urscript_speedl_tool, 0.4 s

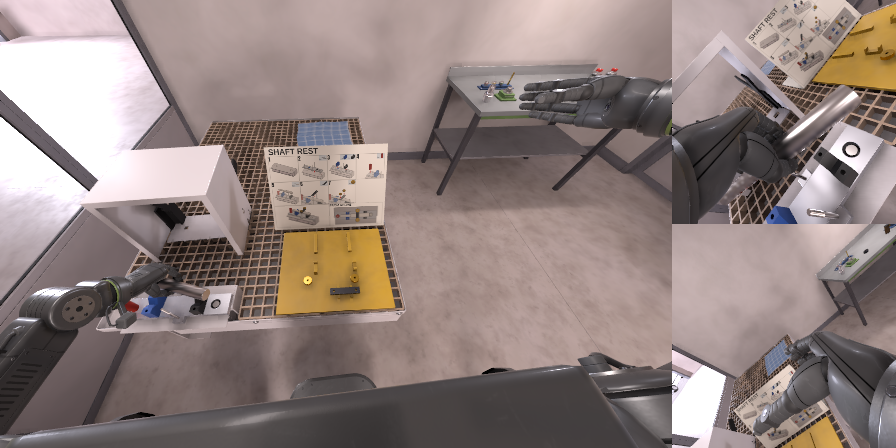R 302 145 362, -89 21 39, 44 24 87, 81, tips 13 -10 103, 18 89 104, 3 90 105, -11 90 102, -24 88 86. L -409 545 224, 4 100 8, -25 9 -96, 7, tips 12 -28 104, 19 -48 105, 5 -48 104, -8 -37 47, -18 -35 43. Base. Camera 1599, 0 79 62, 100 0 0

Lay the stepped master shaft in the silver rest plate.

speedl(in_tool([0.000, 0.000, 0.000, 0.00, 0.00, 0.00]), a=5) # right
rq_move(0) # right
set_thumb([0.000, 0.000, 0.000]) # right
set_index([0.000, 0.000, 0.000]) # right
set_middle([0.000, 0.000, 0.000]) # right
set_ring([0.000, 0.000, 0.000]) # right
set_little([0.000, 0.000, 0.000]) # right
speedl(in_tool([-0.072, 0.037, 0.003, 0.11, -0.06, -0.53]), a=5) # left
rq_move(255) # left
set_thumb([-0.002, -0.007, -0.003]) # left
set_index([-0.001, 0.006, -0.003]) # left
set_middle([-0.002, 0.006, -0.003]) # left
set_ring([0.000, 0.000, 0.000]) # left
set_little([0.000, 0.000, 0.000]) # left
set_base([0.000, 0.000, 0.000])
